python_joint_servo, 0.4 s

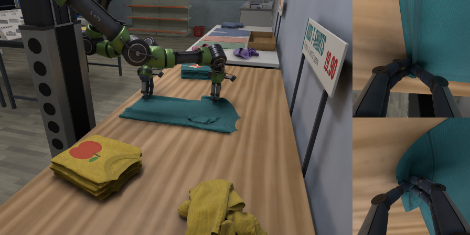R joints -34 37 51 33 -65 122, 583 189 18, 0 0 -100, -9 -100 0, 0, tips 0 -10 145, 12 3 146, -12 4 147. L joints -6 -33 132 40 -93 100, 248 132 17, 0 0 -100, -1 -100 0, 0, tips 0 4 144, 12 -9 145, -12 -7 146. Torso joints 618. Base. Camera 716 -988 504, -24 86 -45, 96 28 0
right.servo_j([-0.599, 0.654, 0.898, 0.581, -1.131, 2.121])
right.gripper.move(0.000)
right.move_thumb(0.000, -0.010, 0.145)
right.move_index(0.012, 0.003, 0.146)
right.move_middle(-0.012, 0.004, 0.147)
left.servo_j([-0.106, -0.584, 2.305, 0.698, -1.625, 1.737])
left.gripper.move(0.000)
left.move_thumb(0.000, 0.004, 0.144)
left.move_index(0.012, -0.009, 0.145)
left.move_middle(-0.012, -0.007, 0.146)
torso.move(0.618)
base.move(0.000, 0.000, 0.000)

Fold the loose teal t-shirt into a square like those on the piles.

right.servo_j([-0.585, 0.621, 0.970, 0.603, -1.155, 2.120])
right.move_thumb(0.000, 0.023, 0.123)
right.move_index(0.012, -0.022, 0.131)
right.move_middle(-0.012, -0.023, 0.131)
left.servo_j([-0.166, -0.581, 2.320, 0.660, -1.609, 1.794])
left.move_thumb(0.000, -0.026, 0.123)
left.move_index(0.012, 0.015, 0.132)
left.move_middle(-0.012, 0.017, 0.132)
